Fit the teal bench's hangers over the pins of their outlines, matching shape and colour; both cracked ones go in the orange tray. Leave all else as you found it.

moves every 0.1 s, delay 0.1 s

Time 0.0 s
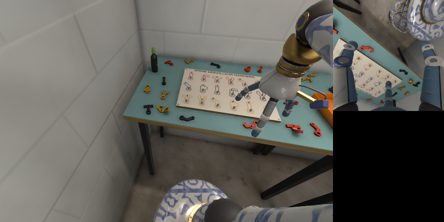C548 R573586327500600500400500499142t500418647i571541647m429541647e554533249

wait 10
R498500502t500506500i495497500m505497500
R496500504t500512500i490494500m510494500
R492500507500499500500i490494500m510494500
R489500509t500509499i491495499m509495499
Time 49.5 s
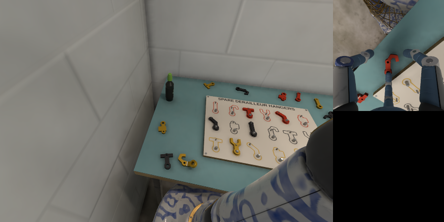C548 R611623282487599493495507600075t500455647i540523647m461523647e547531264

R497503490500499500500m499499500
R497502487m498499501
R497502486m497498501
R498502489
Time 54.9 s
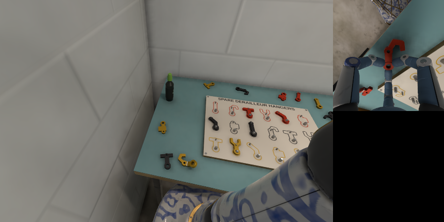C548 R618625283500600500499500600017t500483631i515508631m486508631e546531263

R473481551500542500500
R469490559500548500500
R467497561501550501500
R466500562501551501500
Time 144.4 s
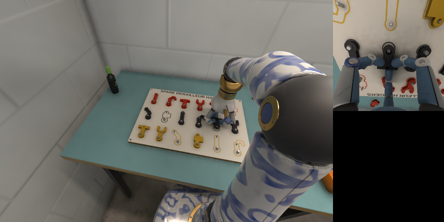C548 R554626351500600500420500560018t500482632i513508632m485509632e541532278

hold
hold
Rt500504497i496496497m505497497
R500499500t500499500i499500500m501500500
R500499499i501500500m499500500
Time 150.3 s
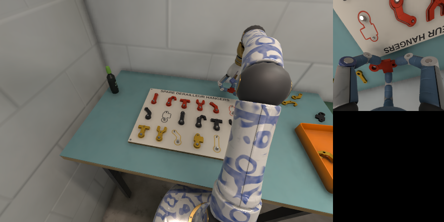C548 R578616387500600500463500593035t500474632i521512631m478513632e550549313

R501501477499550500500
R500502478499550501500
R501503478500550500500
R501504479500548500500
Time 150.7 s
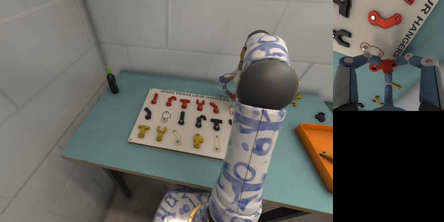C548 R578617378500600500534500594035t500474632i521512631m478513632e546543306

R500506481499543500500
R500509486499532500500
R500511491500520500500
R500508496500510500500
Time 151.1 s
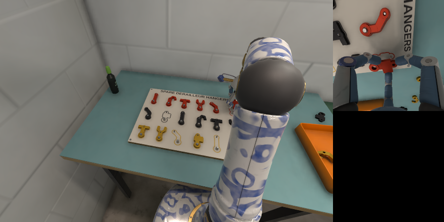C548 R578620371500600500578500562035t500474632i521512631m478513632e543540301

R501505498
hold
R500501500
hold
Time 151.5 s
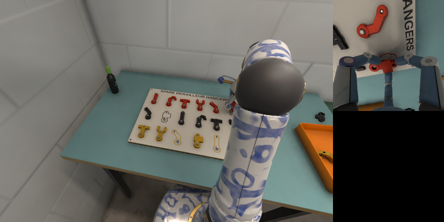C548 R578622370500600500582500558035t500474632i521512631m478513632e543540300

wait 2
R501502500500499500500
R501505500500498500500
R500507500
R500508500
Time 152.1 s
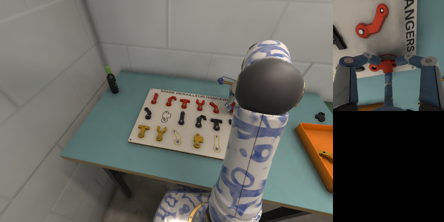C548 R578624370500600500581500559035t500474632i521512631m478513632e543540301

R500509499
R500509500
R500505500
hold
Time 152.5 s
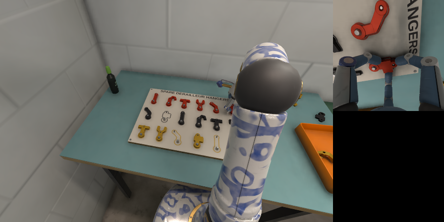C548 R578627370500600500581500559035t500474632i521512631m478513632e543541302

hold
Rt500504498i495497498m506496497
Rt500502499i498499499m502499499
R500499500t500499500i501500500m499500500
Rt500499500i501501500m499501500
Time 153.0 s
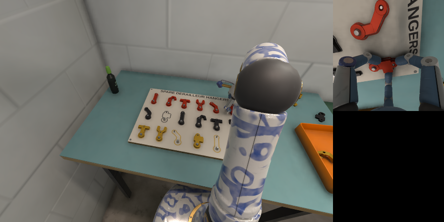C548 R578627370500600500581500559037t500473632i522513632m477513632e543541302

R500499500t500498500i501501500m498501500
R500498500t500497500i502501500m498501500
R500494500t500495501i506503501m495503502
R501488500t500495502i506503502
R506481504500497500500
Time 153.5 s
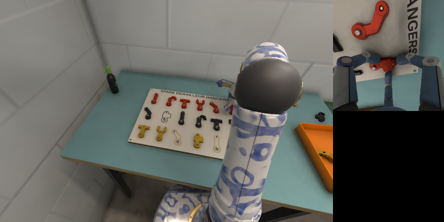C548 R578626370500600500581500559042t500470633i524514632m474515632e543541301

R514477509500493500500i502501502e503504508
R529481517500486500500
R541487525500479500500
R551495529500475500500
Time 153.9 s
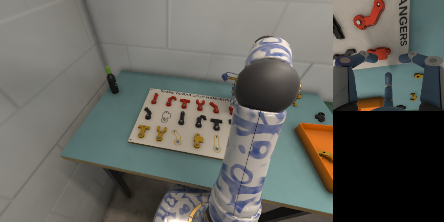C548 R584618374500600500574500567051t500466634i529517634m471517634e545542305

R553501531500474500500m500500501
R549507529500475500500
R542512525501479500500
R529516516501486500500
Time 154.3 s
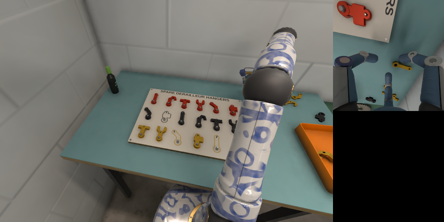C548 R604617386499600499546501589051t500466634i529517635m471517635e560557319

R516516509501492500500
R506510504
R502505501
hold
